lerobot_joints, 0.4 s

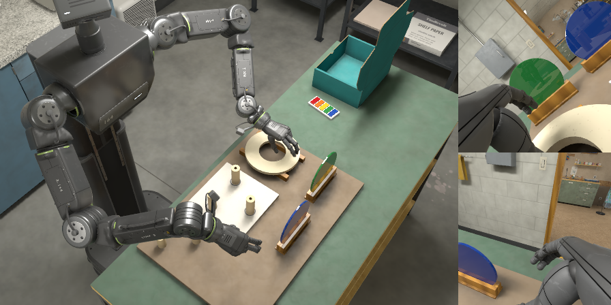R joints 42 23 -36 90 44 -62 48, 621 -57 1044, 1 57 -82, 100 0 1, 57, tips 12 4 104, 20 74 106, 5 74 105, -8 34 55, -18 33 50. L joints 31 74 -77 113 -33 -45 113, 486 335 919, 49 2 -87, -87 -5 -49, 68, tips 12 1 105, 20 -80 106, 6 -80 106, -8 -34 56, -18 -33 50. Torso joints 831. Base. Camera 992 -566 2205, -40 48 -78, 78 62 -2
{"right_j1.pos": 42.4, "right_j2.pos": 23.0, "right_j3.pos": -36.0, "right_j4.pos": 89.8, "right_j5.pos": 43.8, "right_j6.pos": -62.5, "right_j7.pos": 47.6, "right_grip.pos": 71, "right_thumb_x.pos": 12.1, "right_thumb_y.pos": 4.3, "right_thumb_z.pos": 104.4, "right_index_x.pos": 19.6, "right_index_y.pos": 73.8, "right_index_z.pos": 105.7, "right_middle_x.pos": 4.9, "right_middle_y.pos": 73.9, "right_middle_z.pos": 105.4, "right_ring_x.pos": -8.4, "right_ring_y.pos": 33.9, "right_ring_z.pos": 55.5, "right_little_x.pos": -18.3, "right_little_y.pos": 32.7, "right_little_z.pos": 50.2, "left_j1.pos": 31.0, "left_j2.pos": 73.5, "left_j3.pos": -76.7, "left_j4.pos": 112.5, "left_j5.pos": -32.9, "left_j6.pos": -45.0, "left_j7.pos": 113.0, "left_grip.pos": 85, "left_thumb_x.pos": 12.4, "left_thumb_y.pos": 1.2, "left_thumb_z.pos": 104.8, "left_index_x.pos": 20.1, "left_index_y.pos": -79.7, "left_index_z.pos": 105.6, "left_middle_x.pos": 5.7, "left_middle_y.pos": -79.8, "left_middle_z.pos": 105.7, "left_ring_x.pos": -8.0, "left_ring_y.pos": -33.6, "left_ring_z.pos": 55.6, "left_little_x.pos": -17.6, "left_little_y.pos": -33.0, "left_little_z.pos": 49.7, "t1.pos": 831.2, "forward.pos": 0.0, "left.pos": 0.0, "turn_left.pos": 0.0}

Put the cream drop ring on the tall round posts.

{"right_j1.pos": 42.3, "right_j2.pos": 23.0, "right_j3.pos": -36.0, "right_j4.pos": 89.7, "right_j5.pos": 43.8, "right_j6.pos": -62.3, "right_j7.pos": 47.6, "right_grip.pos": 71, "right_thumb_x.pos": 12.1, "right_thumb_y.pos": 4.4, "right_thumb_z.pos": 104.5, "right_index_x.pos": 19.5, "right_index_y.pos": 73.9, "right_index_z.pos": 105.7, "right_middle_x.pos": 4.8, "right_middle_y.pos": 74.1, "right_middle_z.pos": 105.4, "right_ring_x.pos": -8.4, "right_ring_y.pos": 33.6, "right_ring_z.pos": 55.4, "right_little_x.pos": -18.1, "right_little_y.pos": 32.7, "right_little_z.pos": 50.3, "left_j1.pos": 32.3, "left_j2.pos": 69.7, "left_j3.pos": -78.7, "left_j4.pos": 106.6, "left_j5.pos": -35.2, "left_j6.pos": -43.6, "left_j7.pos": 115.4, "left_grip.pos": 70, "left_thumb_x.pos": 12.6, "left_thumb_y.pos": -4.7, "left_thumb_z.pos": 104.8, "left_index_x.pos": 20.1, "left_index_y.pos": -72.7, "left_index_z.pos": 105.6, "left_middle_x.pos": 5.7, "left_middle_y.pos": -72.0, "left_middle_z.pos": 105.7, "left_ring_x.pos": -8.1, "left_ring_y.pos": -33.6, "left_ring_z.pos": 55.6, "left_little_x.pos": -17.4, "left_little_y.pos": -33.0, "left_little_z.pos": 49.8, "t1.pos": 832.1, "forward.pos": 0.0, "left.pos": 0.0, "turn_left.pos": 0.0}
